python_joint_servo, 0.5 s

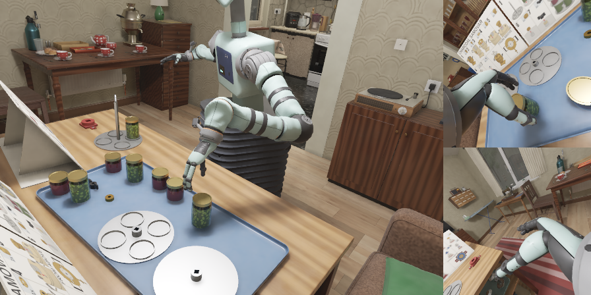R joints -48 28 53 138 109 -39 59, 273 -445 223, 72 63 -29, 63 -77 -11, 81, tips 13 -10 103, 18 89 104, 3 90 105. L joints -6 62 28 110 71 -98 75, 401 575 126, 0 -1 -100, -73 -68 0, 70, tips 13 2 105, 18 -81 106, 3 -80 105. Torso joints 193. Base. Camera 617 1276 607, -34 -82 -45, -94 34 8
right.servo_j([-0.846, 0.493, 0.918, 2.416, 1.894, -0.677, 1.032])
right.gripper.move(0.081)
right.move_thumb(0.013, -0.010, 0.103)
right.move_index(0.018, 0.089, 0.104)
right.move_middle(0.003, 0.090, 0.105)
left.servo_j([-0.099, 1.077, 0.492, 1.925, 1.236, -1.708, 1.312])
left.gripper.move(0.070)
left.move_thumb(0.013, 0.002, 0.105)
left.move_index(0.018, -0.081, 0.106)
left.move_middle(0.003, -0.080, 0.105)
torso.move(0.193)
base.move(0.000, 0.000, 0.000)

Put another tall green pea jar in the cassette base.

left.servo_j([-0.104, 1.082, 0.533, 1.809, 1.215, -1.661, 1.241])
left.gripper.move(0.071)
left.move_index(0.018, -0.081, 0.105)
left.move_middle(0.003, -0.081, 0.105)
base.move(0.000, 0.000, -0.001)
